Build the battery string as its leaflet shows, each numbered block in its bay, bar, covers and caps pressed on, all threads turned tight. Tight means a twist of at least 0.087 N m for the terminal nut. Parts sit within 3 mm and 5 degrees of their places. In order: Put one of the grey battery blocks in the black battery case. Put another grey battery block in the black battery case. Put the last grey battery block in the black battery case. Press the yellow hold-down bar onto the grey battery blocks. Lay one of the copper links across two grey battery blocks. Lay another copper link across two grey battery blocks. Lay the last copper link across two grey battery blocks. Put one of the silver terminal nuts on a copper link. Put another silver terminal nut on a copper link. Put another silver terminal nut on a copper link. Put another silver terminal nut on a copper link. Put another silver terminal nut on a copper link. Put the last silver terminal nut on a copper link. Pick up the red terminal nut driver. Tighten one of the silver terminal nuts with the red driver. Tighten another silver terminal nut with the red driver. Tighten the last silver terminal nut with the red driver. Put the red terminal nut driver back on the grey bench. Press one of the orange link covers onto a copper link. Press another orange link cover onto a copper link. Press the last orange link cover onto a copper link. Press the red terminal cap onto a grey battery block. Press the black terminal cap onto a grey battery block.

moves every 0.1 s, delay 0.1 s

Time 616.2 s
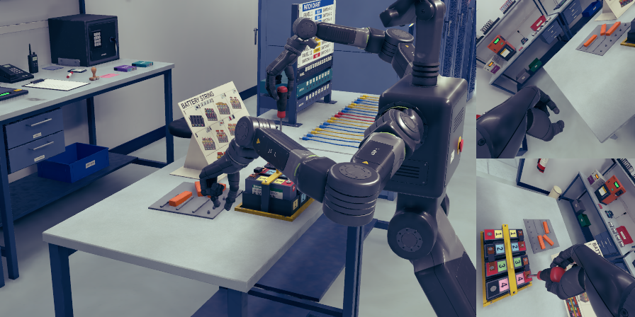C518 R537615772514599509405516473025t517529625i523569627m502568630r490541566l479539559e628577781 L491644609500600500581500441006t516468624i516438626m506457574r490460566l478461559e552606529

hold
R501502501
R501504501
R501505500
R500506501
R500507502
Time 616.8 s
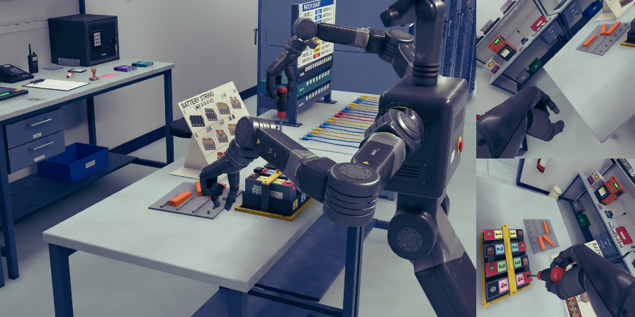C518 R537615772513599509405516473025t517529625i523569627m502567630r490541566l479539559e628577781 L491644609500600500581500441006t516468624i516438626m506457574r490460566l478461559e552606529

hold
hold
hold
hold
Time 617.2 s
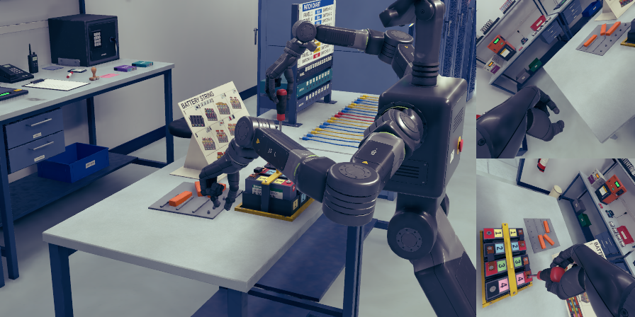C518 R537617772514599509405516473025t517529625i523569627m502568630r490541566l479539559e628578781 L491644609500600500581500441006t516468624i516438626m506457574r490460566l478461559e552606529

hold
hold
R501499500
hold
hold
hold
R500500500
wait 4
R501500500500506500500
R501500500500514500500
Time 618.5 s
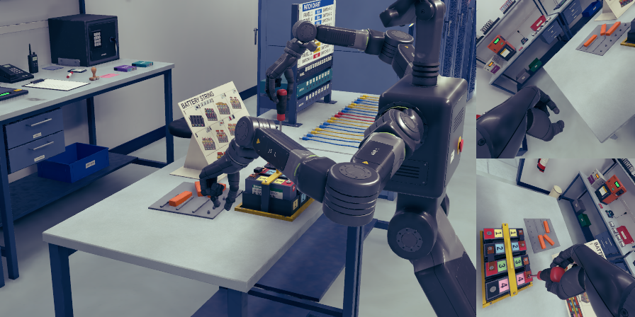C518 R537617772514599509405516473025t517529625i523569627m502568630r490541566l479539559e628578781 L491644609500600500581500441006t516468624i516438626m506457574r490460566l478461559e552606529

R500500500500529500500
R500500500499542500500e501487496
R500500500499549500500
R500500501500551500500
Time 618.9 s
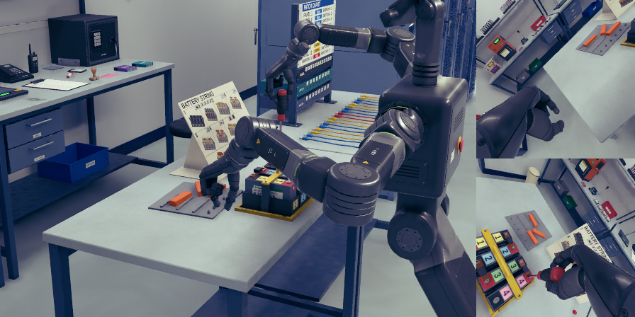C518 R537617772516599503402516511025t517529625i523569627m502568630r490541566l479539559e629575781 L491644609500600500581500441006t516468624i516438626m506457574r490460566l478461559e552606529

R499500501500552499500e483482491
R499500501500552499500
R499500501500552500500e474480486
R500500501500552500500
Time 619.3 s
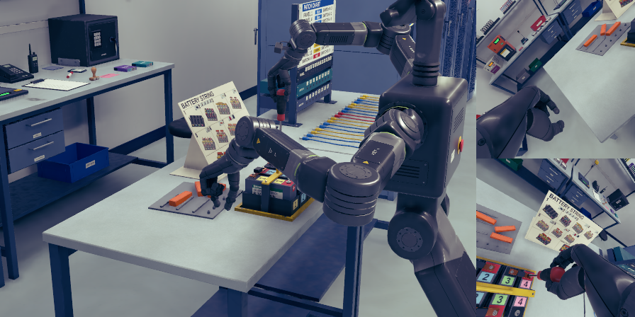C518 R537617772514599491435517574025t517529625i523569627m502568630r490541566l479539559e623568777 L491644609500600500581500441006t516468624i516438626m506457574r490460566l478461559e552606529

R500500501500552500500
R500500501500551500500e469491485
R501500501499551500500
R501500501499551499500
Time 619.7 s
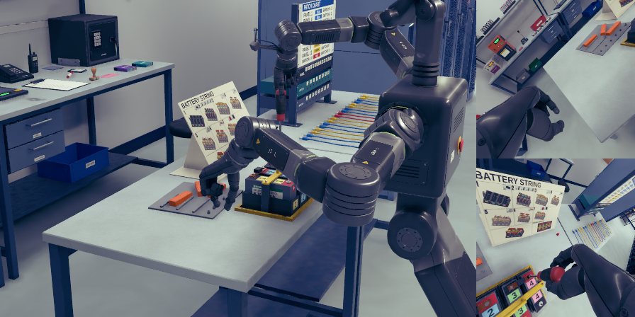C518 R536617772504599484504516599025t517529625i523569627m502568630r490541566l479539559e611562771 L491644609500600500581500441006t516468624i516438626m506457574r490460566l478461559e552606529

R501500501499552499500e472499485
R501500501500552500500
R501500501500551500500
R502500501500548500500e482503491
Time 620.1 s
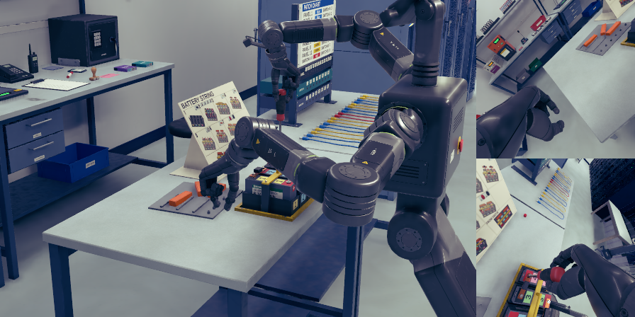C518 R536617772492599485570517570025t517529625i523569627m502568630r490541566l479539559e600562766 L491644609500600500581500441006t516468624i516438626m506457574r490460566l478461559e552606529

R502500501500530500500
R501500501500512500500
R501500501
hold
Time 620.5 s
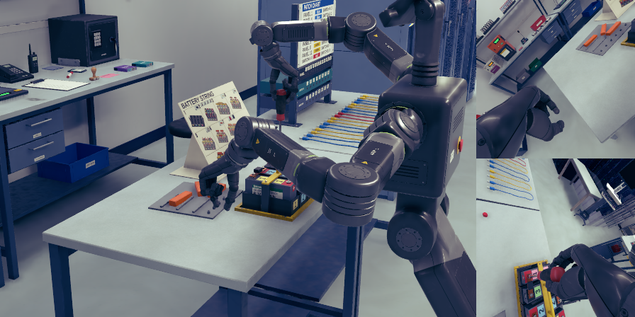C518 R536617772486599490594516531025t517529625i523569627m502568630r490541566l479539559e595563763 L491644609500600500581500441006t516468624i516438626m506457574r490460566l478461559e552606529

hold
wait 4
Rt498500499i500495499m501493498
Rt499500500i500498500m500497500
Rt500501500i500501500m500501500
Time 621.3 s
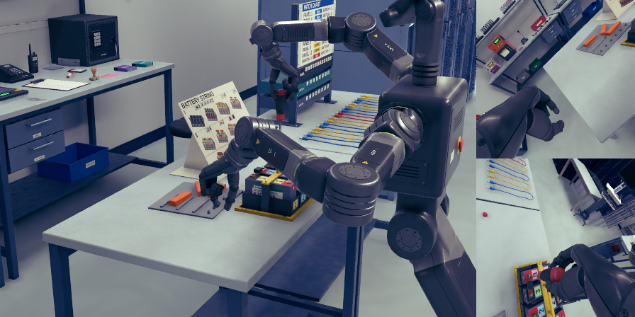C518 R536617772486599490594516532026t517526625i523568627m503567630r490541566l479539559e595563763 L491644609500600500581500441006t516468624i516438626m506457574r490460566l478461559e552606529

R501500501500499500500t501502500i500503500m500503500
Rt501500500i500503500m500503500
R501500501500498501500t500499500i499503500m499503500
R501500501500496501500t500496500i499504500m500505499
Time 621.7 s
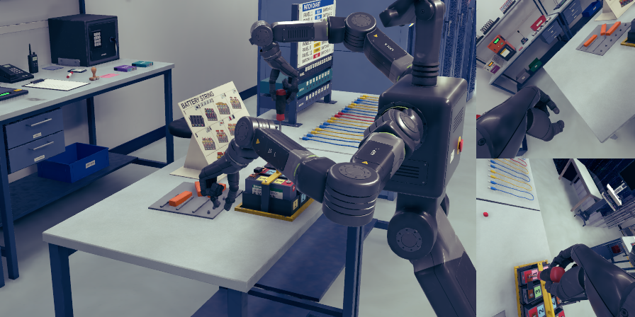C518 R536617772486599490593516533029t517526625i523571627m502570630r490541566l479539559e595563763 L491644609500600500581500441006t516468624i516438626m506457574r490460566l478461559e552606529

R501499501500493500500t499492499i500506499m502508497
R501499501500489500500t498494499i501503498m503504496
R501499501500482501500t498497499i501500498m503501497
R501499501499466502500t499500500i501498499m502498499e515494506
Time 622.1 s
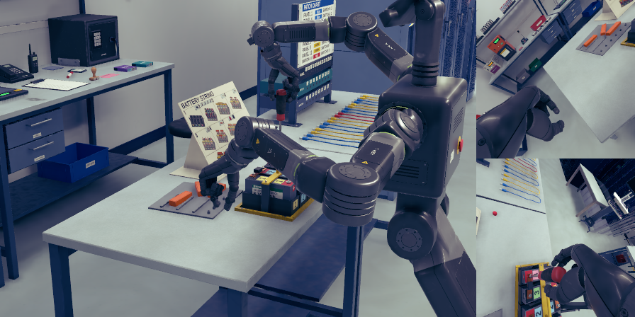C518 R535617772487599488588517544041t516520624i523576626m504576626r490541566l479539559e596563764 L491644609500600500581500441006t516468624i516438626m506457574r490460566l478461559e552606529

R500499502499450502500
R500499502499442502500
R500499501499441502500m501499499e531500515
R500499501498441502500
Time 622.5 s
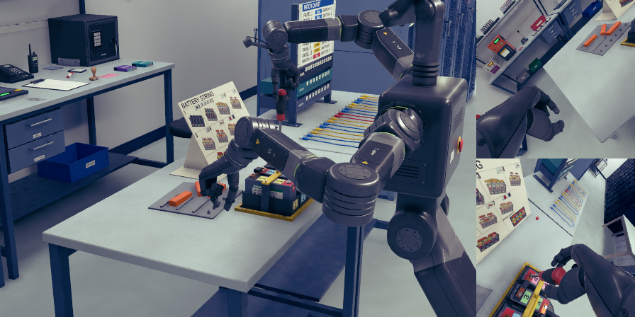C518 R535617772496598480537520591039t515520625i524574625m506574626r490541566l479539559e604562768 L491644609500600500581500441006t516468624i516438626m506457574r490460566l478461559e552606529

R500499501498441501500
R500500500498441500500e529513516
R500501499498440500500
R500500498498440500500
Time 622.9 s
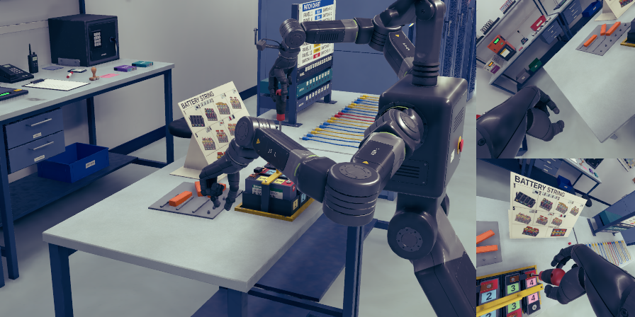C518 R535617772513597481455523586039t515520625i524574625m507573625r490541566l479539559e617565774 L491644609500600500581500441006t516468624i516438626m506457574r490460566l478461559e552606529

R500500498498441499500e515517510
R500499499498441498500
R501500498498441498500
R501500497499442498500e494512503
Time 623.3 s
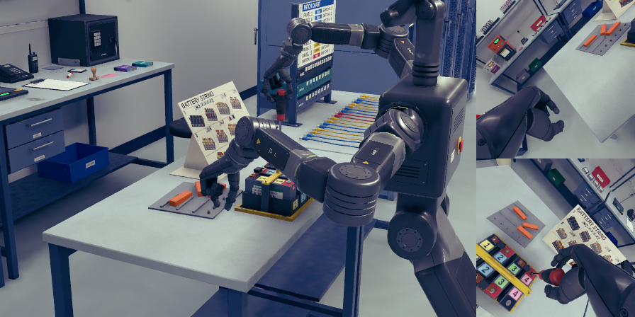C518 R536617772526597496406526522039t515520625i524574625m507573625r490541566l479539559e623572779 L491644609500600500581500441006t516468624i516438626m506457574r490460566l478461559e552606529

R501500497500440498500
R502499497500440498500
R503500498500441498500e479506497
R503500499501441498500
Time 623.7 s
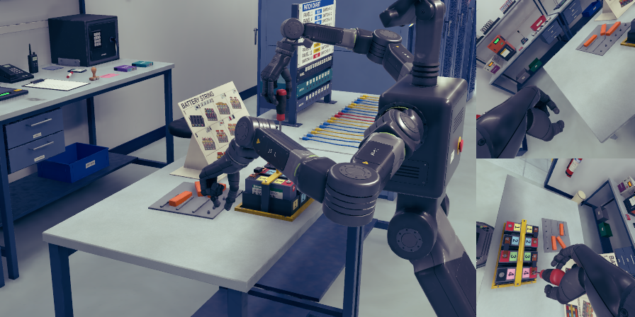C518 R536617771523596518423529443039t515520625i524574625m507573625r490541566l479539559e619577779 L491644609500600500581500441006t516468624i516438626m506457574r490460566l478461559e552606529

R503499499502444499500
R503500499501464499500
hold
hold
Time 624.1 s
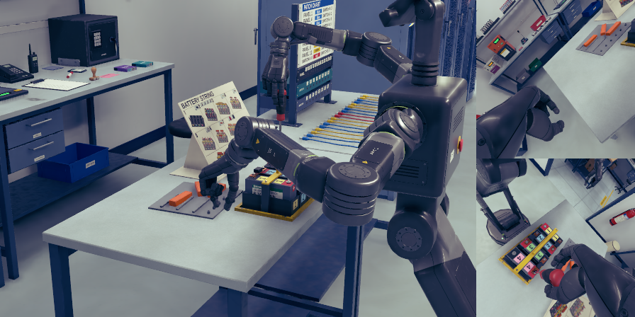C518 R536617771508595530473531409039t515520625i524574625m507573625r490541566l479539559e610579778 L491644609500600500581500441006t516468624i516438626m506457574r490460566l478461559e552606529

hold
hold
R500499500500506500500t500503500i500498500m500498500
R499499500500514500500t500509500i500492500m500492500e505495500
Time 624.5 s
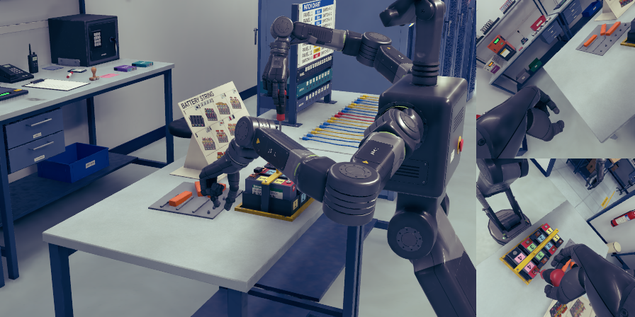C518 R536617771509595530472531409039t515520625i524574625m507573625r490541566l479539559e610579778 L491644609500600500581500441006t516468624i516438626m506457574r490460566l478461559e552606529

R499499501500530500500t500512500i500488500m500489500
R499499502500545500500t500503499i500499500m500499500
R499499503500553500500t501508498i499499499m499499499r500500498l500500499e519495504
R499499503500555501500t502514496i499497499m499497498r500500497l500500497
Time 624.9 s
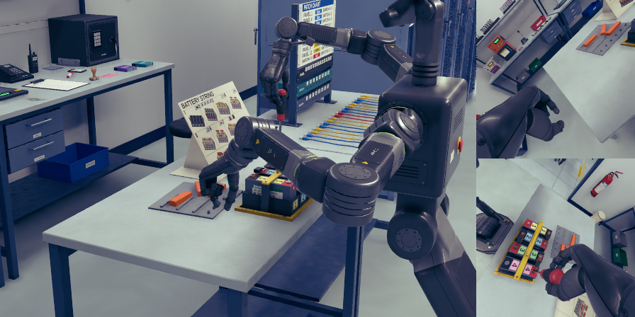C518 R536617771523595522432531433029t515525625i524568626m507568625r490541566l479539559e614577778 L491644609500600500581500441006t516468624i516438626m506457574r490460566l478461559e552606529

R498499503500555501500t502514496i499494498m499494497e516490501
R499499503500555500500t501513496i499492498m500492497r500500497l501500497
R500499503500555500500t501513497i499492498r500500497
R501499503500555500500m500492498l501501498e505487496
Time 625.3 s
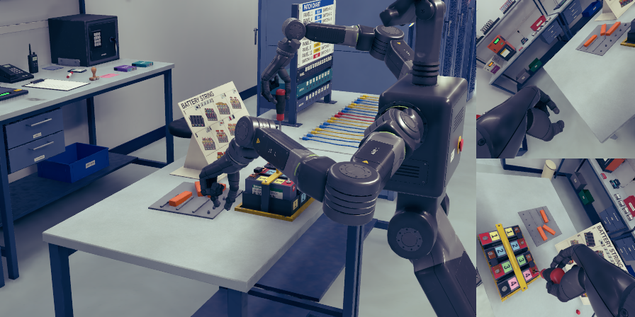C518 R536617772531595500405531502026t515527624i524569625m506569625r490540563l479540556e620574779 L491644609500600500581500441006t516468624i516438626m506457574r490460566l478461559e552606529

R501499504500555500500r500500497l500501498
R502499503500555500500e496485493
R502499503500555500500r500501497l500500498
R503499503500556500500e489485490
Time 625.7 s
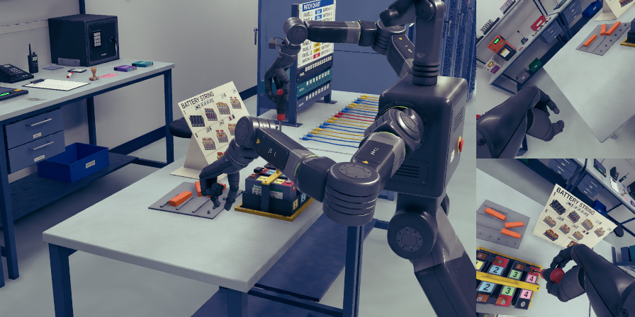C518 R536617772521595477435531570026t515527624i524568625m506568625r490540560l479540553e621569777 L491644609500600500581500441006t516468624i516438626m506457574r490460566l478461559e552606529

R503499502499555500500r500501497l500501498
R504499501499556500500
R504499501500555500500e482489489
R504500501500555499500r500501499e481489488
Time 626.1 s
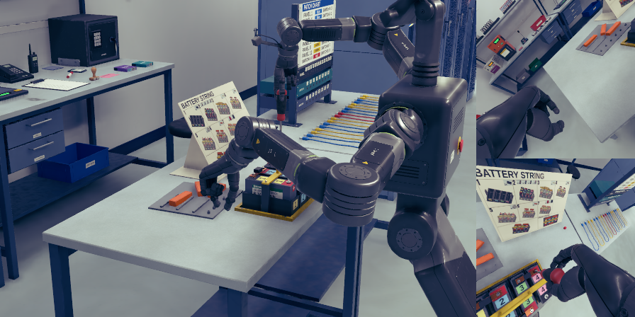C518 R536617773498595469505531595026t515527624i524568625m506568625r490541557l478541551e616564773 L491644609500600500581500441006t516468624i516438626m506457574r490460566l478461559e552606529

R504499499499555500500e481492489
R503499499499555500500e482496490
R503500499500555500500
R503499498500551500500
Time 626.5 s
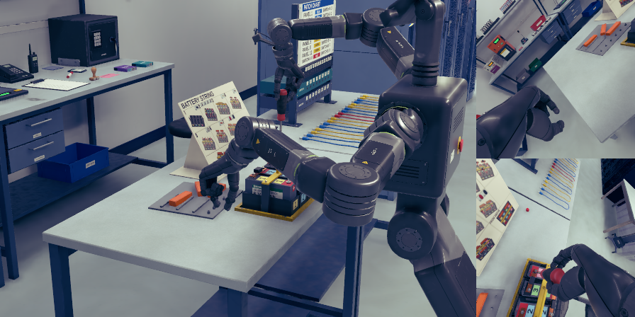C518 R537617773476595480572531562026t515527624i524568625m506568625r490542556l478541551e609560769 L491644609500600500581500441006t516468624i516438626m506457574r490460566l478461559e552606529

R503499499500533500500
hold
hold
hold
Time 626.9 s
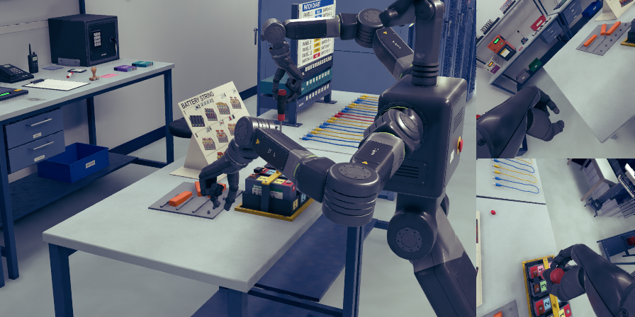C518 R537617773471595491590531530026t515527624i524568625m506568625r490542556l478541551e605561767 L491644609500600500581500441006t516468624i516438626m506457574r490460566l478461559e552606529

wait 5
R501499500500498500500t501511497i499495499m500494498
R501499500500495500500t500504499i500498499m500498499
R500499501500490500500t500499500i500501500m500501500
R500499502500483500500t500499500i500501500e504498501
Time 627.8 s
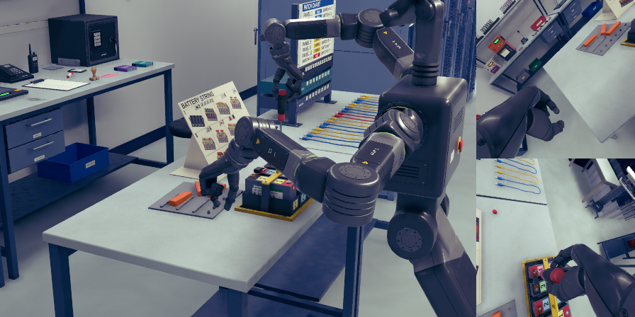C518 R537617773471595489589531534027t515527624i524568625m506568625r490542556l478541551e605561767 L491644609500600500581500441006t516468624i516438626m506457574r490460566l478461559e552606529

R499500502499467500500t500498500i500502500m500502500
R499499503500450501500t500498500i500502500m500503500e515500507
R498500503500442501500t500496500i500504500m500504500
R498499502500440500500i500502500m500504500
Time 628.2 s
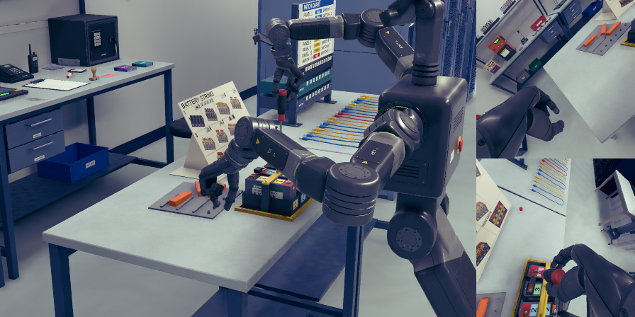C518 R536617773479595477565531570032t515524624i524571625m506571625r490542556l478541551e608561769 L491644609500600500581500441006t516468624i516438626m506457574r490460566l478461559e552606529

R497499500500439500500t500497500m500501500r500499502l500499501e519507511
R497499499501440500500r500500503
R497499499501440501500r500499503l501498505
R498500498500439500500e516513510
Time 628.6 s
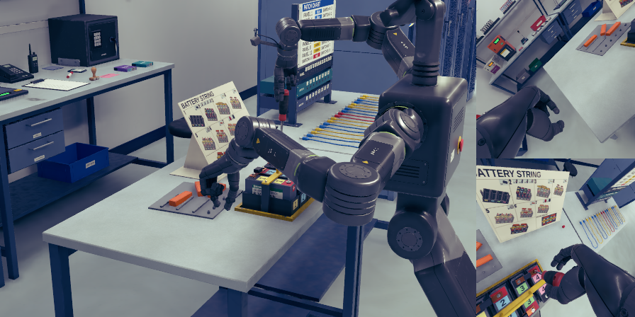C518 R536617773504595469489531594038t515521624i524573625m506574625r490542558l478541552e616564773 L491644609500600500581500441006t516468624i516438626m506457574r490460566l478461559e552606529

R499500498500440500500r500500502
R499499497500439500500r500500502l500500502
R500499497500440500500i500501500l500500502e505514507
R501499497500439501500r500500502
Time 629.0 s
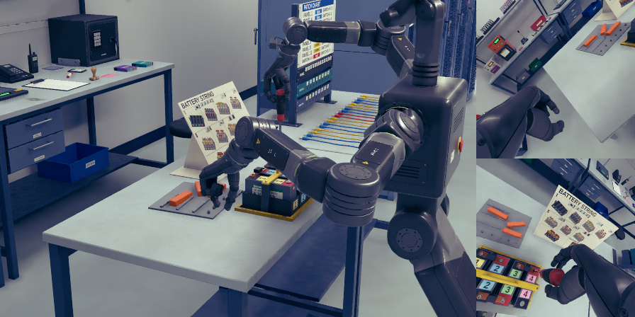C518 R535617772526595483420531552038t515520624i524573625m506573625r490541561l479539556e621570777 L491644609500600500581500441006t516468624i516438626m506457574r490460566l478461559e552606529

R501499496500440501500r500500502l500500502
R502500497500439500500e490510501
R503500497500439500500r500500502l500500502
R503500498500440500500r500500502
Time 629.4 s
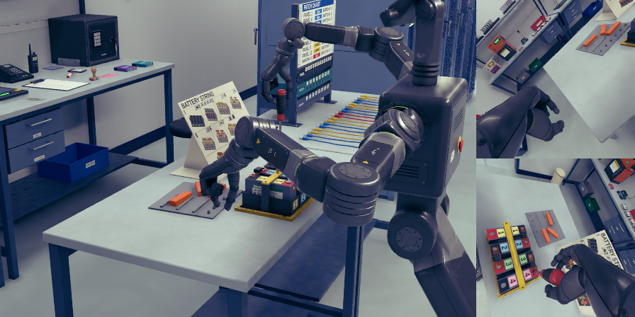C518 R536617771530595510409531471038t515520624i524574625m506573625r490541563l478539559e619575779 L491644609500600500581500441006t516468624i516438626m506457574r490460566l478461559e552606529

R504500498500439500500e480506496
R504500499500444500500r500499501
R503499500500464500500r500499501
hold
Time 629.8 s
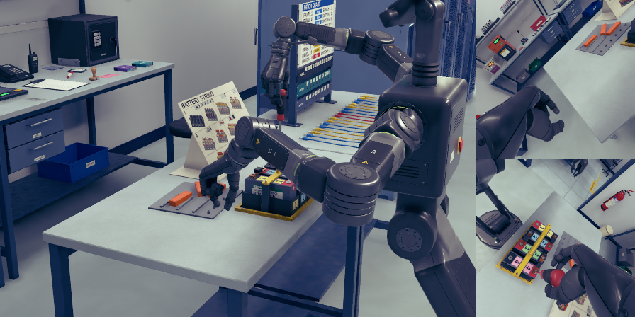C518 R536617771512595529462531413038t515520624i524574625m506573625r490541565l478539560e611578778 L491644609500600500581500441006t516468624i516438626m506457574r490460566l478461559e552606529

R501499501500498500500
hold
R501499500
hold
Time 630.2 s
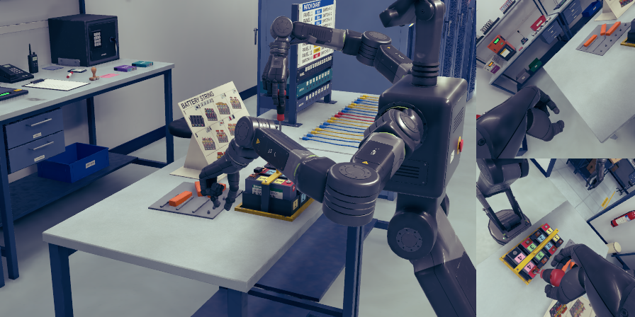C518 R536617771509595530473531409038t515520624i524574625m506573625r490540566l478539560e610578777 L491644609500600500581500441006t516468624i516438626m506457574r490460566l478461559e552606529

hold
hold
hold
R501499501500506500500t500505500i500496500m500496500
R500499501500514500500t500510500i500491500m500490500
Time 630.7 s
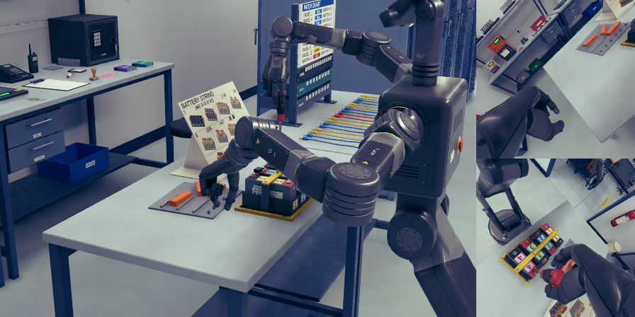C518 R536617771509595530472531409038t515520624i524574625m506573625r490540566l478539560e610578777 L491644609500600500581500441006t516468624i516438626m506457574r490460566l478461559e552606529

R499500501500530500500t500511500i500489500m500489500
R498500501500545500500t500503499i500501500m500500499l501500499e517495504
R499500503500553501500t501510497i499502499m500499498r500500498l501500498
R499500503500555501500t502516495i499500499m500496497r500500497l501500497e519492503
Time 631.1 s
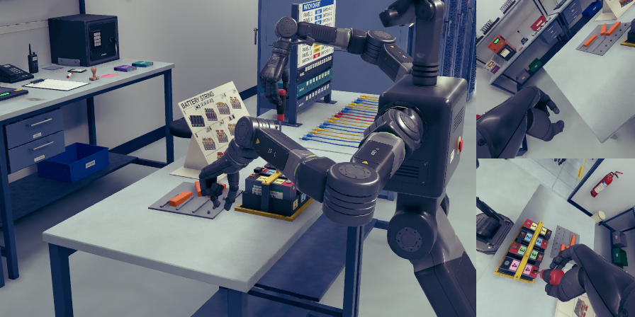C518 R536617771522595522433531433031t515523625i524568625m506570626r490540566l479539559e614577778 L491644609500600500581500441006t516468624i516438626m506457574r490460566l478461559e552606529

R499500503500555500500t501513497i499496499
R499499503500555500500t501512497i499493499m500491498r500500497l501500497e512490499
R500499504500556500500r500500497
R501499504500556500500t501510498i500495499l500500498e505486496
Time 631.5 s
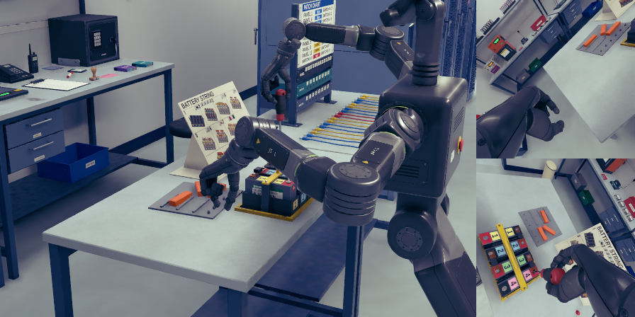C518 R536617772531595500405531502029t515526624i523569625m506571625r491540562l479539556e620574779 L491644609500600500581500441006t516468624i516438626m506457574r490460566l478461559e552606529

R501500503500555500500t500508498i500497499m500493498r500500497l500500498e501484494
R502500503500555500500l500500498
R502499503499555500500r499501497l500501498
R502499503499555500500t501511498l500501498e489486491
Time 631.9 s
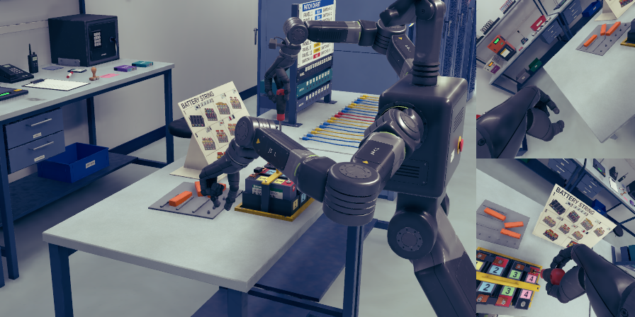C518 R536617772521595478435531570030t515525624i524568625m507570625r491540559l479539553e621568777 L491644609500600500581500441006t516468624i516438626m506457574r490460566l478461559e552606529

R503499502500555500500t501512497
R504499501500555499500t501514497i499496499m499493498r500501499l500501499
R504500501499555499500m499492498l500501499e482489488
R504500501500555500500r500501499e482490488
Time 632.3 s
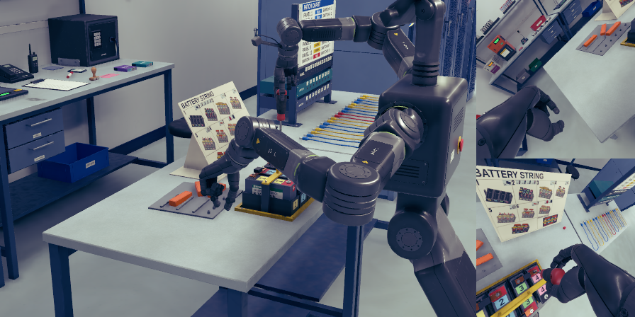C518 R536617773498595469505531595029t515525624i524568625m506570625r490541557l478541552e616563773 L491644609500600500581500441006t516468624i516438626m506457574r490460566l478461559e552606529

R504499500500554500500r500501499l500501499e482493489
R504500499499555500500r500502499e482496491
R503500498499556500500e483498491
R503500498500551500500
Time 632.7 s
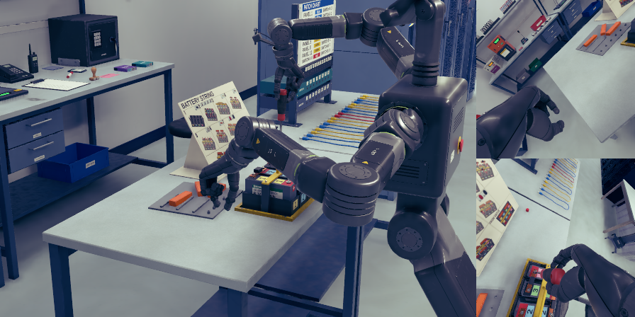C518 R537617773476595480572531562029t515525624i523568625m506570625r490543556l478542551e609560769 L491644609500600500581500441006t516468624i516438626m506457574r490460566l478461559e552606529

R502500499500532500500
R501500500499513500500
hold
hold
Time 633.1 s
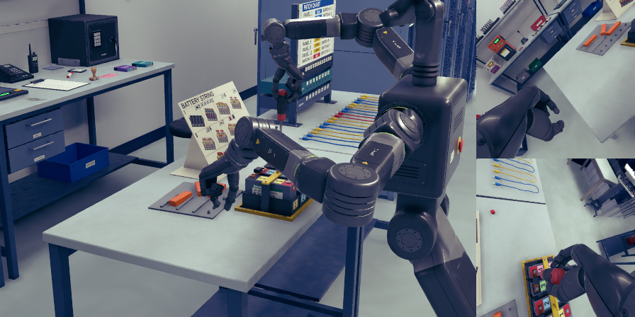C518 R537617773471595490590531530029t515525624i523568625m506570625r490543556l478542551e605560767 L491644609500600500581500441006t516468624i516438626m506457574r490460566l478461559e552606529

hold
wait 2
R500500502
hold
R501500501
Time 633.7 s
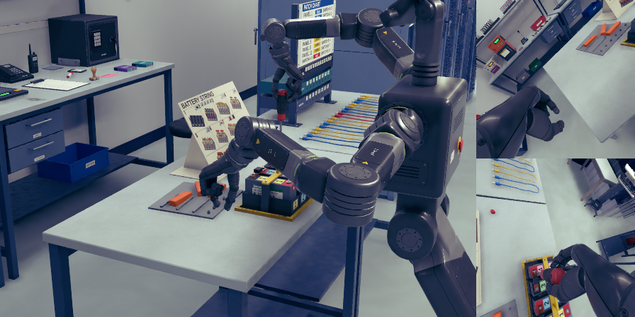C518 R537617773471595490590531530029t515525624i523568625m506570625r490543556l478542551e605560767 L491644609500600500581500441006t516468624i516438626m506457574r490460566l478461559e552606529

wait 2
R500500501500495501500t500507499i500498500m500496499
R500500502500486500500t500499500i500499500m500499500
R500500502500470500500i500501500m500501500
R499501503500454500500t500499500i500502500m500502500e513499506
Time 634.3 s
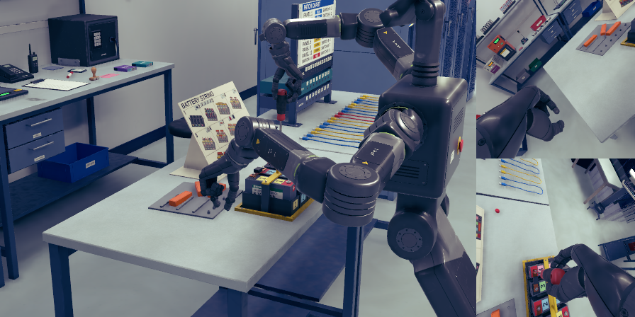C518 R537617773472595487587531538030t515524624i524568625m506570625r490543556l478542551e605560767 L491644609500600500581500441006t516468624i516438626m506457574r490460566l478461559e552606529

R498500503500446501500t500499500i500503500m500503500
R498499502500446501500m500503500
R498499501500445500500e518505509
R497499500501445500500t500498500m501500500r500499502l500499501
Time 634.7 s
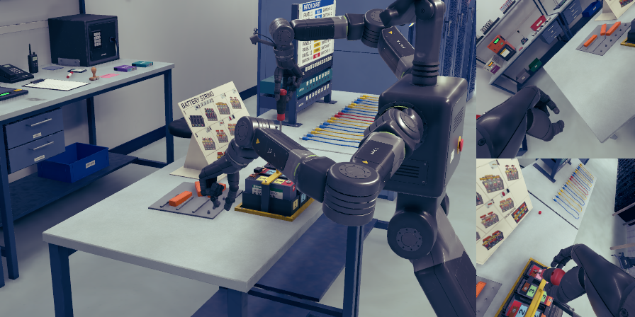C518 R536618773487595471540531586035t516522624i523571625m506573625r490543556l478542551e611562771 L491644609500600500581500441006t516468624i516438626m506457574r490460566l478461559e552606529

R497499500501445501500i500501500m500499500
R498499499500445501500m500499500r500498506l501498505e517511511
R498499498500445500500l500499504
R498499498500445500500i500501500r500499503l500499502
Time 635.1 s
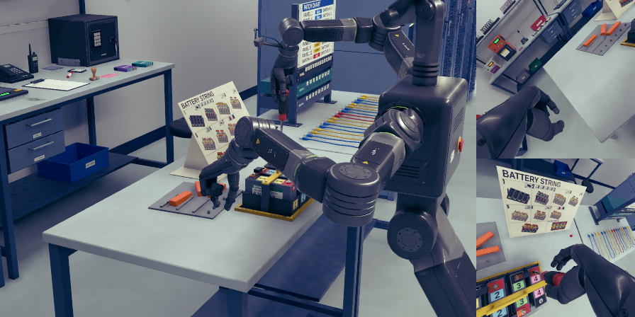C518 R536618773511595471467531589037t516521624i523572625m506573625r490542558l478541553e618565775 L491644609500600500581500441006t516468624i516438626m506457574r490460566l478461559e552606529

R499500498500446500500r500500502l501498503e508513507
R500500497500446501500r500500502l501499503
R501499497500445501500l501499503
R501499497500444500500r500500502e497512504
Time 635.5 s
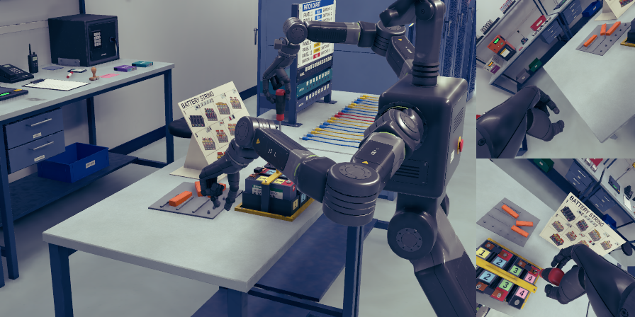C518 R535618772528595487413531538037t515521624i524573625m506573625r490541563l479538557e621571778 L491644609500600500581500441006t516468624i516438626m506457574r490460566l478461559e552606529

R502500497500445500500r500500502l500500501
R502500497500445500500l500501501
R503500498500446500500r500499501e486508499
R503499498500444501500r500499501
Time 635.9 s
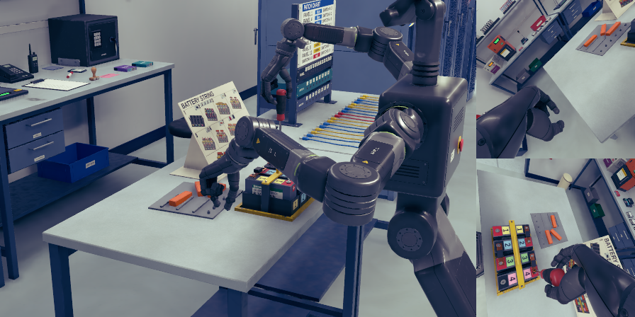C518 R536618772529595512412531464037t515521624i524573625m506573625r490541565l479539559e618576779 L491644609500600500581500441006t516468624i516438626m506457574r490460566l478461559e552606529

R504499498500445501500
R504500499500448500500e482504495
R502499500500467500500e487499495
R501499500500488500500
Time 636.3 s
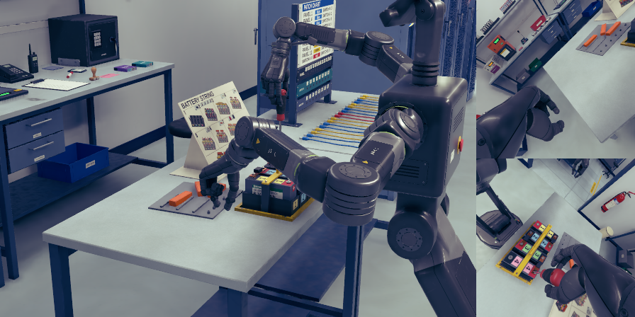C518 R536618771512595528463530412037t515521624i524573625m506573625r490540566l479539559e611578778 L491644609500600500581500441006t516468624i516438626m506457574r490460566l478461559e552606529

hold
hold
R501499501
hold
R501499501500503500500t500506500i500496501m500495500
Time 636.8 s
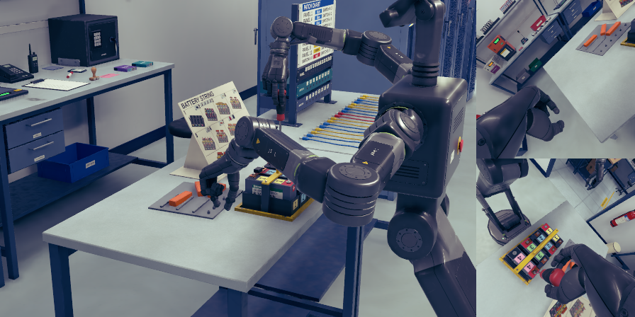C518 R536617771509595529473530409037t515521624i524573625m506573625r490540566l479539559e610578777 L491644609500600500581500441006t516468624i516438626m506457574r490460566l478461559e552606529

R500499500500508500500t500511500i500490501m500489500
R500499501500521500500t499511500i500489500m500489500
R499500501500539500500t500504499i500500499m500499499
R498500502500551500500t501511496i499501498m500499497r500500498l500500498e518494504
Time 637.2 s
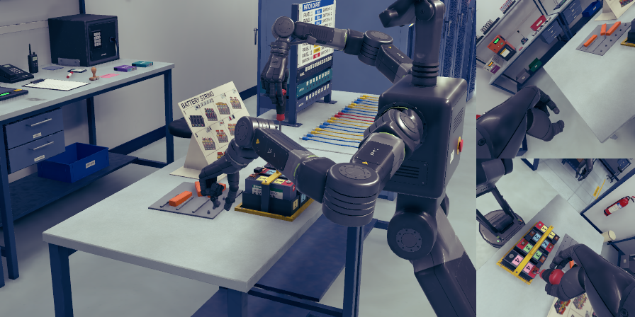C518 R536617772515595527454531417029t515523626i524566626m506567627r490540566l479539559e611578778 L491644609500600500581500441006t516468624i516438626m506457574r490460566l478461559e552606529

R498500503500554500500t502516495i499499498m500497497r500500497l501500497
R499499503500554500500t502513497i499496499m500494498
R499499503500555500500t501512497i499493499m500491498r500500497l501501497e514490500
R500499503500555500500r500500497
